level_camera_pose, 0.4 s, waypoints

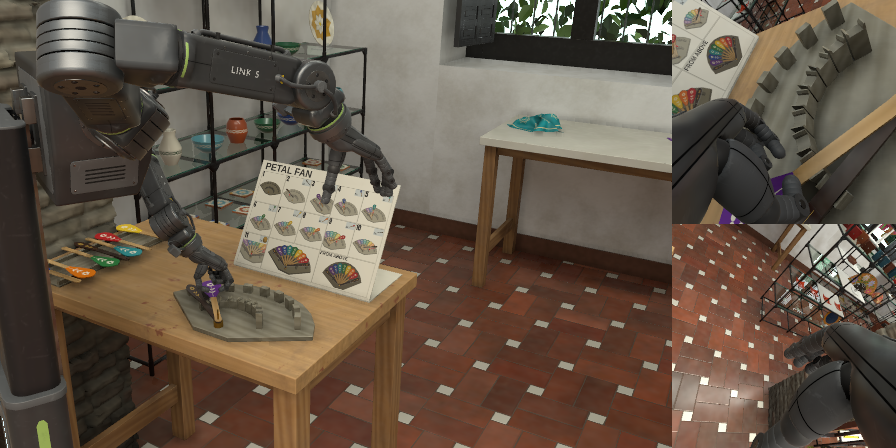R 34 340 1022, 0 100 0, 85 0 53, 81, tips 13 -10 103, 18 89 104, 3 90 105, -11 90 102, -24 88 86. L -276 756 1502, 0 100 -9, -97 -2 -24, 10, tips 15 -23 90, 14 -55 92, 6 -36 62, -9 -34 56, -18 -33 49. Base. Camera 1639, 1 36 93, 100 -2 0
R508585506500600500585500553081t500500500i500500500m500500500r500500500l500500500 L431689626500600491403498476010t500500500i500500500m500500500r500500500l500500500 B500500500

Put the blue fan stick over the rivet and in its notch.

L422682634493599490406491467010m500500499r500500499
